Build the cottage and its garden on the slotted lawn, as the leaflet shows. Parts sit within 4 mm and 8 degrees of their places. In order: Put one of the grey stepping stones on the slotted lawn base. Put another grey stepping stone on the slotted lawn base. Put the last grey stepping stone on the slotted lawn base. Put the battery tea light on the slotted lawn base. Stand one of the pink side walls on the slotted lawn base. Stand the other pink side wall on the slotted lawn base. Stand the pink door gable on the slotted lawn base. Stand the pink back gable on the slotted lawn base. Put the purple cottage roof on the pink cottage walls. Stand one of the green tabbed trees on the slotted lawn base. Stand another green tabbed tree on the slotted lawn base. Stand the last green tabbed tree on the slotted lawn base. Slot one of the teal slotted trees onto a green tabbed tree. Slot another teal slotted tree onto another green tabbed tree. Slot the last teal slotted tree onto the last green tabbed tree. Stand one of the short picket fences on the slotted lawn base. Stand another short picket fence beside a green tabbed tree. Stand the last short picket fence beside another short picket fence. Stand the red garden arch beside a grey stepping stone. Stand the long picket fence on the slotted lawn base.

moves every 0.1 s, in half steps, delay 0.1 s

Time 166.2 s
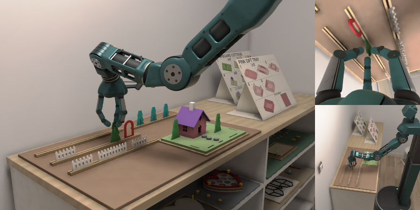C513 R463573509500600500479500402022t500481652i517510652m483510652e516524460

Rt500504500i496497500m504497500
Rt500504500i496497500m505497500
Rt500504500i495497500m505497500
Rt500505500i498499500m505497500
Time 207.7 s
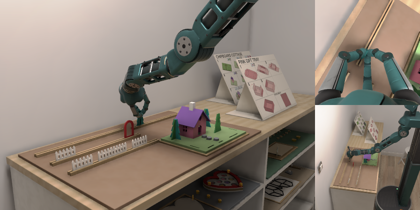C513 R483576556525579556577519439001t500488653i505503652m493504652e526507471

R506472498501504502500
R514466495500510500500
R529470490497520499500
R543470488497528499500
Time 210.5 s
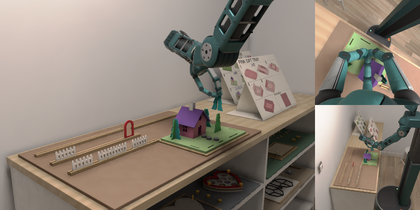C513 R555553531547581465436504424000t500488653i505503652m494504652e545512479

R500506500
R498504501
hold
R500500500
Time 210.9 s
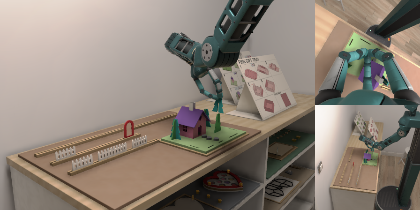C513 R556554531547581464435504424000t500488653i505503652m494504652e546512479

hold
hold
R500502500499500498500
R498502501501498497500
R498504501499496496500
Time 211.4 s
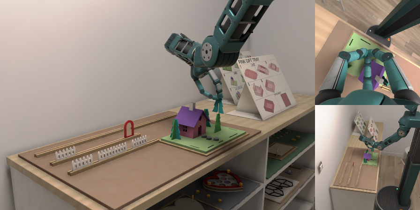C513 R556555531548580464436504424000t500488653i505503652m494504652e546512479

R499508498
R499512498
R500516500
R500526500
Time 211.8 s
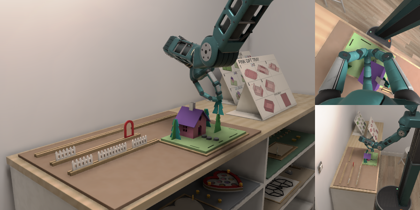C513 R555556531550579465437505423000t500488653i505503652m494504652e545512479

R500532500
R500530500
R500522500t500517491i480489486
R500512500
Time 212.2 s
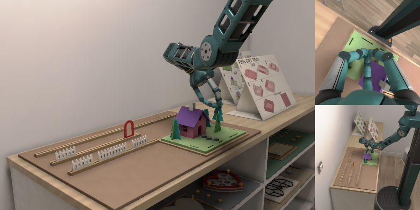C513 R555562531550579465437505423000t500488653i505503652m494504652e545511479

hold
R500500500
hold
hold
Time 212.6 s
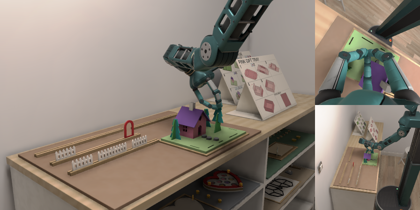C513 R555564531550579465437505423000t500488653i505503652m494504652e545511479

R500502500499498498500
R502506499499496498500
R501508497
R501510497
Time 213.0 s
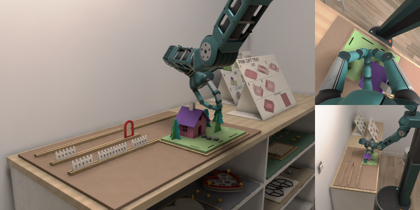C513 R556564531551579465438505421000t500488653i505503652m494504652e545511479

R500510500498500501500i480489485
R498510501
R498510501500500500500
R500510500
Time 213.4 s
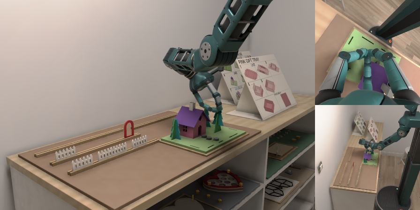C513 R556567531551579465438504421000t500488653i505503652m494504652e545511479

R500508500
hold
hold
hold
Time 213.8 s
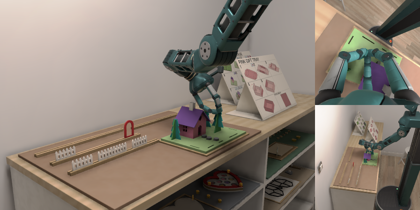C513 R556568531551579465438505421000t500488653i505503652m494504652e544511480

Rt500509496i489494493m510494494
Rt500501500i499500500m501500500
Rt500499500i501500500m499500500
Rt500499500i501501500m498501500
